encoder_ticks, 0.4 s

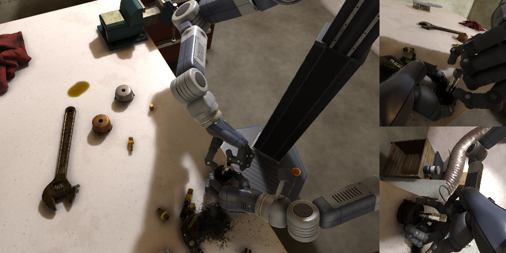R joints 65 50 -86 98 97 -63 -116, 471 -103 85, 60 38 -70, -50 86 4, 36, tips 15 12 111, 15 82 113, 7 44 74, -10 40 66, -22 39 59. L joints 17 46 -69 60 101 -55 -12, 468 -108 25, -55 -56 -62, -71 71 0, 46, tips 15 -15 124, 24 -75 125, 6 -77 125, -10 -43 56, -22 -42 51. Torso joints 655. Camera 796 -78 773, -47 -22 -86, -54 84 8
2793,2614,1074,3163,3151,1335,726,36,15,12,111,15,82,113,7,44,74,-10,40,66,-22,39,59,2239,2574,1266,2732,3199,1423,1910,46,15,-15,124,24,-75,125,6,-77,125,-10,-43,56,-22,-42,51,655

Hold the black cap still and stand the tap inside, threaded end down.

2804,2645,1105,3186,3178,1306,751,36,15,12,111,15,82,112,7,44,74,-10,41,65,-21,40,59,2237,2574,1266,2730,3199,1423,1910,31,15,-21,123,23,-71,125,6,-75,125,-10,-42,59,-21,-41,53,655
